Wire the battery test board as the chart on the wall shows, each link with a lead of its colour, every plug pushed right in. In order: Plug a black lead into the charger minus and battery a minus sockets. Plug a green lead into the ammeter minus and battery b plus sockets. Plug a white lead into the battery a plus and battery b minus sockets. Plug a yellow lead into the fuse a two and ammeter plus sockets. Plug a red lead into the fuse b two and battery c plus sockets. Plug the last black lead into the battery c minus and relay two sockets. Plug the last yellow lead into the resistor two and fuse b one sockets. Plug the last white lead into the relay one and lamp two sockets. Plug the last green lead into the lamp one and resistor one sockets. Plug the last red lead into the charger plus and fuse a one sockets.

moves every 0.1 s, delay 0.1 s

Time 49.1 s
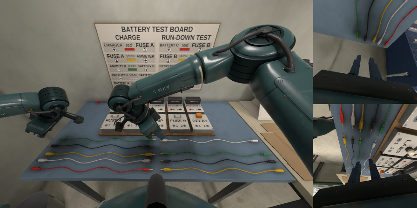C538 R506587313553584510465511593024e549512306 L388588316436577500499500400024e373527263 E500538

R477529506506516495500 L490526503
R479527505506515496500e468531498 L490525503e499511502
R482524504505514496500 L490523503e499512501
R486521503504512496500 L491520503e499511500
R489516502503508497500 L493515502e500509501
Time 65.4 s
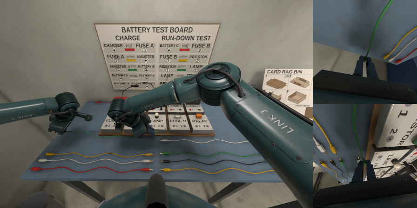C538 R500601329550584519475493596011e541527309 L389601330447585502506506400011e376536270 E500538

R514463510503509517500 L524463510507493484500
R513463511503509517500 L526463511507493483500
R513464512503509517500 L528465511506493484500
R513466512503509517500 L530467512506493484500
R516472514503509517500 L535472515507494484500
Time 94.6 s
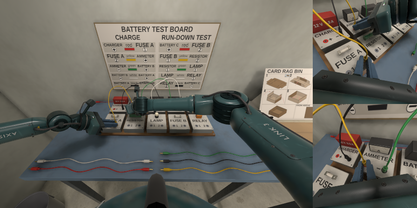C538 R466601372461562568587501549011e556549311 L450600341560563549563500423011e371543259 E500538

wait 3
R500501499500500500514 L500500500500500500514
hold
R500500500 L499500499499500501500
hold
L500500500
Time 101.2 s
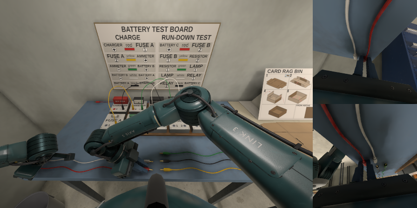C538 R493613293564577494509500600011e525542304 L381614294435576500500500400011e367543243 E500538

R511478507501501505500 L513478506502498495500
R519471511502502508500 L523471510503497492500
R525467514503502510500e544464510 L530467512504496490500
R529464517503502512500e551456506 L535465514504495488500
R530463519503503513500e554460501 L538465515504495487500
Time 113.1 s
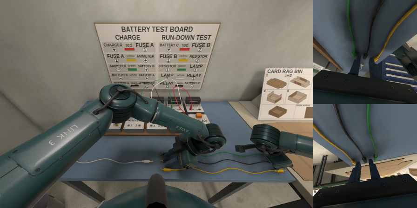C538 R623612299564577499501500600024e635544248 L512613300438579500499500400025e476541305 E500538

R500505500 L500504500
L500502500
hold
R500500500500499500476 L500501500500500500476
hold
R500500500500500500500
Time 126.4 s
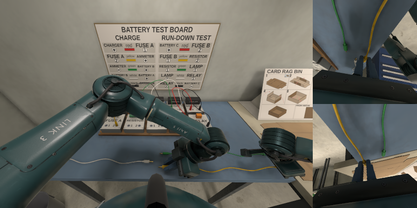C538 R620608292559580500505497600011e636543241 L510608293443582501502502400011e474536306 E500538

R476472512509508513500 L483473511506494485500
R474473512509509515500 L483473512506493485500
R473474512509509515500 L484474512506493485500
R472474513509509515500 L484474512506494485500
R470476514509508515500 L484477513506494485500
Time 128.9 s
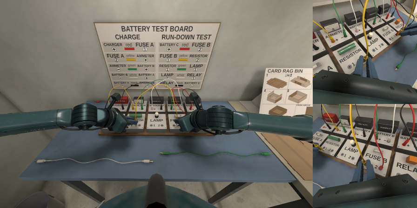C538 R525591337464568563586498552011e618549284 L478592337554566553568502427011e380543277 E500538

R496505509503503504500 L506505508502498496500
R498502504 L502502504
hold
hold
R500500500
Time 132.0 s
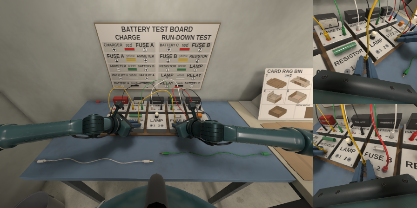C538 R524600339462563568587500549011e617558283 L480601341557560556570499428010e382552278 E500538

hold
hold
R500500500500500500514 L500500500500500500514
R500501500
R500501500499500500500
hold
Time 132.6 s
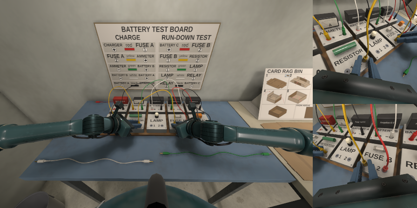C538 R524601339462562568587500549022e617558282 L480601341557560556570499428024e382552278 E500538

hold
hold
R501499499 L500499500
R501498498 L499498498
R502495496 L496496496
R504491493 L493492494
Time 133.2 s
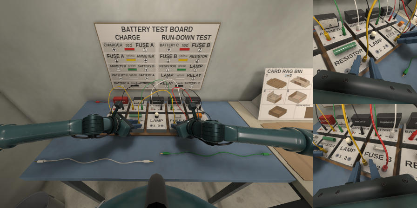C538 R525600338462563568587501549025e617558282 L480600340557560555570499428024e381552278 E500538

R505487491499499498500 L490487493499501501500
R505484490498498496500 L485483491498502504500
R504480490496496494500 L480481490497502507500
R503477491494494491500 L474479491496503511500
R502477491493493488500 L470478491494505513500
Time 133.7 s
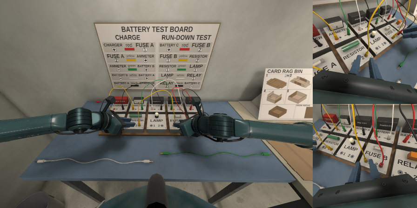C538 R527592333464568563585497552025e620553281 L472592336554566552568502427024e377545272 E500538

R499479491492492486500 L467479490494506515500
R496483490491492486500e485473519 L465483489493507516500
R493488489491492486500 L463489488493507516500
R490493487491491485500 L460494487493506516500
R488498486491491485500 L459499485493506516500
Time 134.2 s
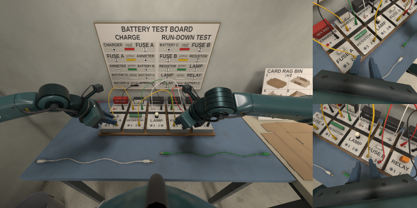C538 R526583328475584548574485565025e614539289 L453583330539584539557511419024e372536264 E500538

R487501485491491486500 L459501485493506516500
R486502485491492486500 L459502485494506516500
R485503486491492486500 L460503486494506516500e497498488
R485505486492492485500 L460504486493506516500e497496489
R486507486492492486500 L463506486493506516500
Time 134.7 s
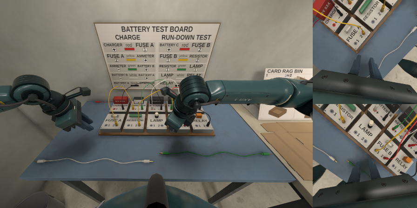C538 R519584321493595531558479579025e599533300 L432584322516595525544516412024e370536255 E500538

R486509487491491486500 L465509486493506516500
R485512487491491486500 L465512487494506516500
R484514487491491485500 L465514487494506516500
R485515487492492486500 L467514487493506516500
R485515488492492486500 L469514487493506516500
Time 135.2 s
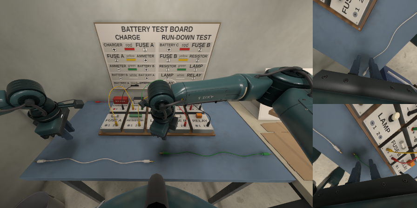C538 R511589314516597516539479590025e579531309 L413590315490599513529516406024e369536251 E500538

R484515488492492486500e457502506 L470513487494506516500
R482514487491491486500e455496503 L470514487494506516500
R482514487491491486500e453494500 L470514487494506516500
R481514488492491486500e452495497 L470514487493506516500
R481514488492492486500e452499494 L472513488493506516500
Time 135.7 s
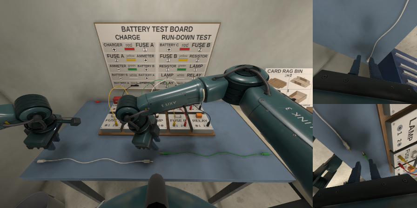C538 R502598307542591505517487598025e550531311 L395598307460592504513510401024e368539248 E500538

R480514487492492486500e451506491 L473513488494506515500
R481513488492492487500 L475513488494506515500
R483512489493493488500 L479511489495506513500
R486510492494494490500 L484508492496505511500
R490507494496495494500 L488506494497503507500
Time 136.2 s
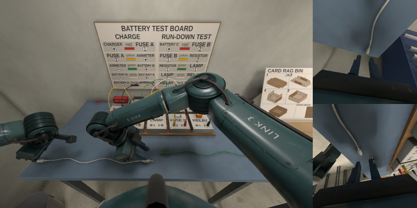C538 R493603302561579500504497600025e531534307 L384603302440580501501502400024e368540247 E500538

R493504496498497497500 L493504497498501504500
L497502499499500502500
L499501500500500501500
L500500500
hold
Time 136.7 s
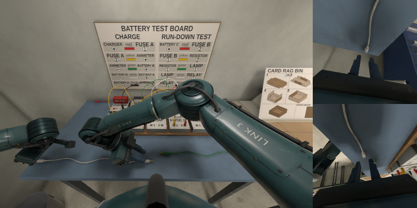C538 R491605300564577500500500600025e525537304 L381605301436577500500500400024e368541247 E500538

R500501500 L500501500
R502503500500501500500 L500504500500499500500
R503507500 L500508499500497500500
R504511500500502500500 L499512499500496500500e501498509
R504514500 L499515500500496500500
R503514500 L499514500501497500500
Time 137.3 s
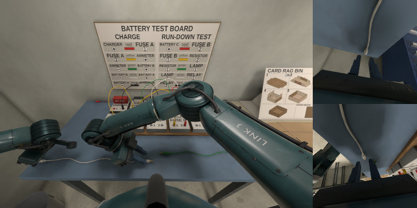C538 R492608300564577499502500600025e525539304 L381608301436577498503500400024e368541249 E500538

R502512500 L500512500
R501508500 L500508500
R500505500 L500505500
hold
hold
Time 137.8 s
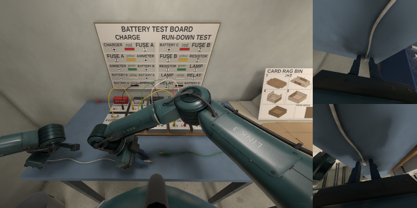C538 R493613301564577499502500600025e525542304 L381614301436576497506501400024e369542252 E500538

R500500500500500500476 L500500500500500500476
hold
hold
hold
hold
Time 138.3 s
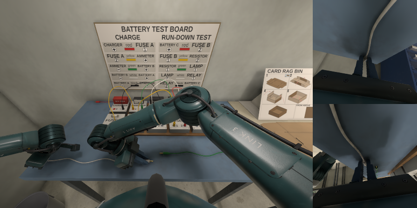C538 R493614301564577499502500600011e525542304 L381614301436576497506501400011e369542252 E500538

hold
R501497500 L501497500
R502492500500501500500 L502492500500499499500
R506486502501502502500 L507486502501499497500
R511481504503503505500 L512481504502498495500
R518476506505505509500 L520477506504497491500
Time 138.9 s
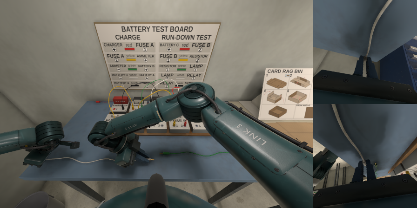C538 R494609301563578499504499600010e527540305 L383610301438578497507501400010e369541251 E500538

R523474507507507511500 L527474507505495488500
R526473509508508513500e547463507 L533473508506494487500
R527473510508508513500e549462502 L535474509506494486500
R527473510508509514500e553467498 L536474509507495485500
R527473510508509514500e555476495 L538474510507494484500
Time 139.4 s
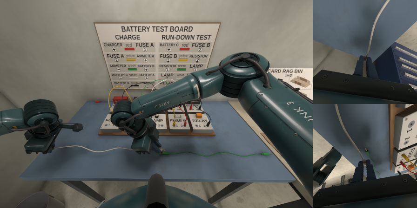C538 R507596305544590503518488598010e550524310 L398596305457590500517509402010e369539251 E500538

R527475510508509514500 L540477510507494485500
R527479510509508514500 L543480511506494485500
R528484511509508514500e557496486 L546485511506495485500e505489516
R530488512508509513500e557504484 L548489512507495485500
R531492512508509513500 L550492512507494485500
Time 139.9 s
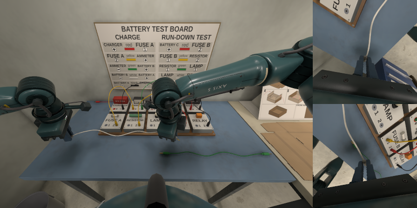C538 R521585310519597513537480591011e580515305 L421585311483598509530514406010e371534258 E500538

R531494512509508513500 L551494513507494484500
R530495512509508514500 L552496512507495484500
R530495513509508514500 L554496512507495484500
R529497513508508513500 L554497512507495485500
R528499512508508513500 L554499513507494485500e517497527
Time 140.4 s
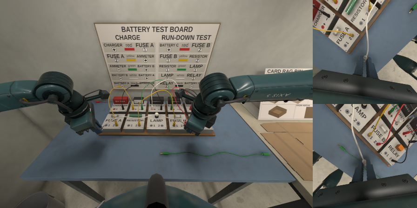C538 R537582316498596527556478580011e609521290 L449582317509597521544515411010e376531269 E500538

R527502512509508514500 L555501513507494485500e517498527
R526504512509508514500 L554504512507495485500e519502527
R525506512508508513500 L554506512507495485500
R524506511508508512500 L554506512507495485500
R523507511508508513500 L554506512506495486500
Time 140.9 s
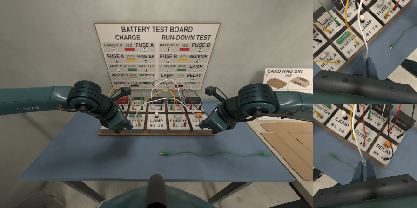C538 R550583322479588543571483568011e628531269 L478584323531589534556511418010e386532285 E500538

R521507511508508513500 L552506513506495486500
R516508513508507512500 L546507514507495487500e527515523
R510509515507507511500 L540509516506495487500e523517519
R503511519507506510500 L531511520506495488500
R496512521506506510500 L522513522505496490500
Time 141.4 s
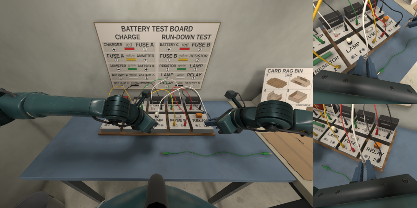C538 R558587329468575558583492556011e634539252 L503588330547575545565504424010e400539298 E500538

R492513520506505509500 L514513522505497491500
R491511517505504507500 L510511519504497493500
R493508512503503505500 L506508513503497495500
R495505508502502503500e498499509 L504505509502498497500
hold
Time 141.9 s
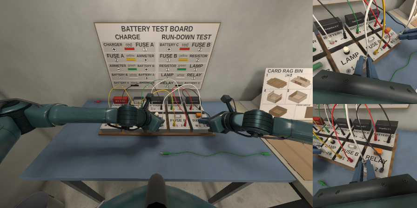C538 R554592338463565566587499549011e633541257 L509593339554565553570500428010e405550300 E500538

R499501501 L501501501
hold
hold
L499500500
hold
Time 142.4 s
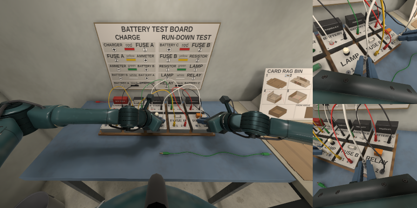C538 R554593339463565567587499549011e632541259 L510594340554565554570500429010e405551300 E500538

hold
hold
hold
R499503499501500502500 L500502500500500499500
R498506499502500503500 L499504500
R499508499501500503500 L499506500500500499500
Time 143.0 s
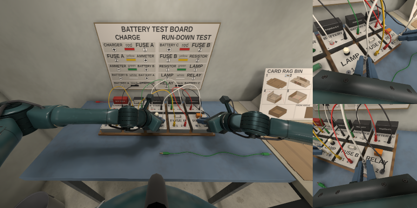C538 R554594339463564567587500549011e633541259 L510594340555564554570500429010e405552300 E500538

R500508499 L500507500
R500510499 L500510499
R499513499 L500513499
R500514500 L500514500
R500515499 L500516500
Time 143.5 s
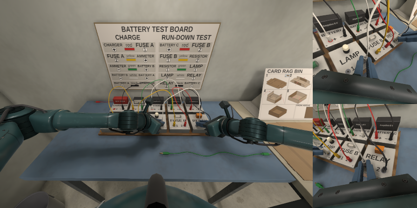C538 R554598339461562568587502548011e633543259 L509598340555563554570500429010e404555299 E500538

R500516499 L500516500e502505500
R500518499 L500519500
R500517499 L500519500
R500513499496500499500 L500513500
R500508499 L500508500
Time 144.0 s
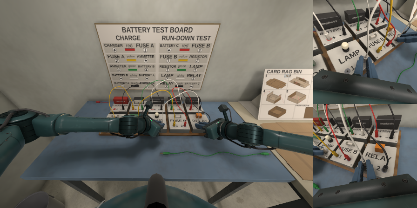C538 R554601340461559570587501549011e633545260 L510601341557561556570500428011e405558299 E500538

R500502499 L500502500
R500501499 L500501500
hold
hold
hold
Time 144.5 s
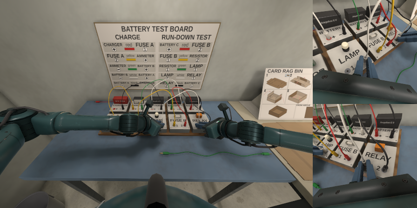C538 R553600339461562568587501549011e632544259 L509601340555563554570500429011e405556299 E500538

hold
hold
hold
hold
hold
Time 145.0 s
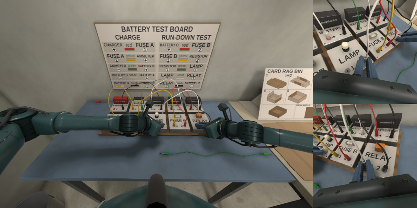C538 R553601339461562568587501549011e632544259 L509601340555564554570500429011e405556299 E500538

R500501499499500500513 L500501500500500500514
hold
L500500500
hold
L500499500
R500499501
L500499500
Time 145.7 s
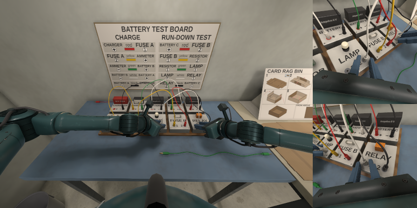C538 R553601338461563568587502549024e632544259 L509601340555564554570500429025e405556299 E500538

R501498499 L499498499
R502497497 L498497498
R504493494 L495493496
R506489492500499499500 L493489494500501501500
R510485491499498497500 L491485492499502503500
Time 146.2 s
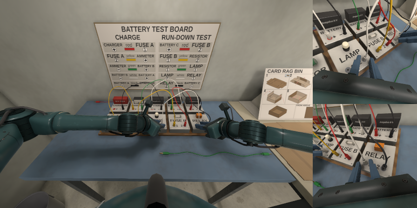C538 R554599337461563568587502548024e633544257 L508599339555564554570500429025e403555298 E500538

R514483491497497495500 L490483491497502505500e494477500
R519481492495496492500 L489481492496503509500e496470502
R522480493493494489500e502495491 L489481493495505512500e501466503
R524480494492492487500e502493491 L490481494495506513500e504465503
R525481493491491486500 L491482494494506514500
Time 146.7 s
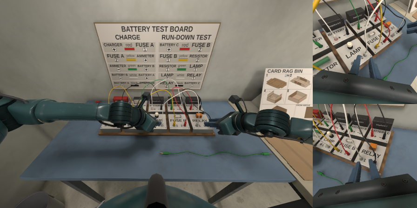C538 R562590333465571561584495554024e635540249 L503590335550573548566504425025e401543299 E500538

R526484492491491486500 L493486492494506515500
R527488491491491486500 L496489491494507515500
R529494490491492486500 L499494489494507515500
R531498488491492485500 L501498488494506515500
R532501487491491485500 L503500487494506515500
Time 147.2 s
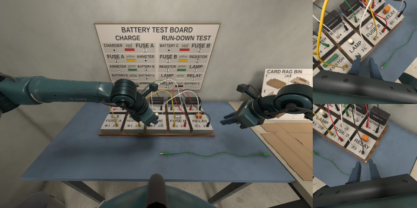C538 R576584328477587544571484568024e636539246 L500584330533588534554512417025e407530301 E500538

R532502487492491485500 L504502487494506515500
R531504487492492485500 L504504487494506515500
R530505488491492485500 L504506488494506515500
R527508489491492486500 L504509489494506515500
R525511490491492486500 L504512489494506515500
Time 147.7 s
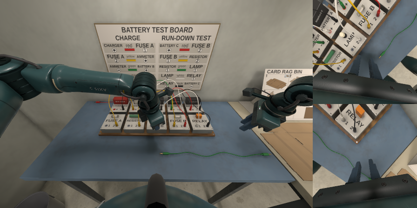C538 R593585322497596527554479581024e636539245 L502585323510597522540516410025e421524306 E500538

R524513490491492485500 L504513489494507515500
R523514490491492485500 L504514490494507515500
R523515490492491485500 L504514490494506515500
R522514491492491485500 L505514490494506515500
R521514490491492485500 L506514490494506515500
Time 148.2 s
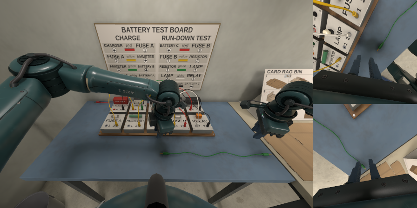C538 R606592316520597513535480591024e636539246 L504592318485598511525515404025e438524310 E500538

R520514490491492485500 L507514490494506514500
R519514491492492486500 L507514490494506514500
R519514490491491486500 L508514490494507515500
R518514490491491485500 L509515491494507515500
R517514491492492485500 L510514491495506514500
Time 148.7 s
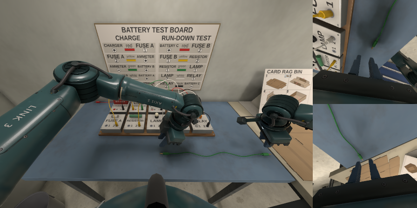C538 R617599311544590503516488598024e635540249 L507599313459591503510508401025e457529310 E500538

R514513492493492486500 L509513491495506513500
R512511493493493489500 L508510492496505512500
R508507494495495492500 L507507495497504509500
R506505497497497495500 L505505496498503505500
R503503498498499497500 L502503498499501502500
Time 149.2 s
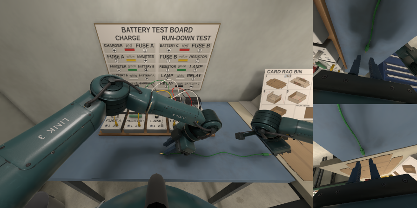C538 R624605307562578500502499600024e634542252 L512605308440580501500501400025e474536306 E500538

Re500493503 L500501500
Re500493502 Le500500499
hold
hold
hold
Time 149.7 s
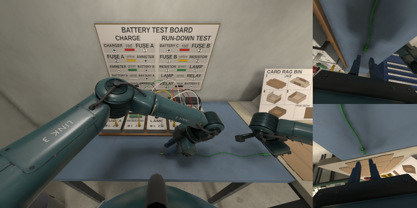C538 R625606307564577499501500600024e634541253 L512606308439579501499500400025e475537305 E500538

R498503501 L500503500
R497506501 L500506500
R496511501501500500500 L499511500
R496514501 L499514500500499501500
R497515500 L500514501
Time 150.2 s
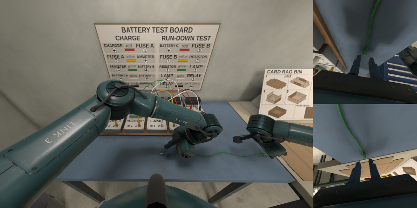C538 R623609307564577500501500600024e634541254 L512610308439579501499500400025e475538305 E500538

R498514500 L500513501
R499510500 L500510500
R499506500500499500500 L500507499
R500503500
L500501500
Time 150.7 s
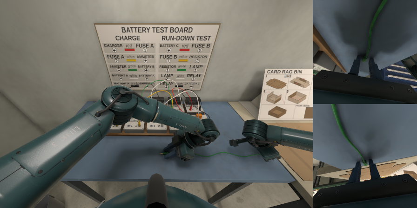C538 R622615307564577500500500600024e633543257 L512615308438579500500500400024e477542305 E500538

hold
R500500500500500500476 L500501500500500500476
hold
hold
hold
hold
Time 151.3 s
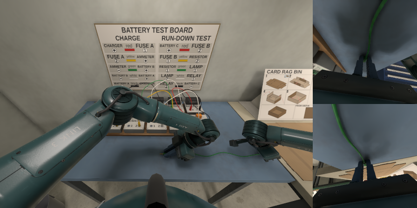C538 R622615307564576500500499600011e633543257 L512615308438578500500500400011e477542305 E500538

hold
R500497500 L499497501
R498493501500501501500 L498493501500500499500
R494486502502502503500 L495486501501499497500
R488480502503503506500 L491481502503497494500
R481476503505505509500 L485476504505495491500
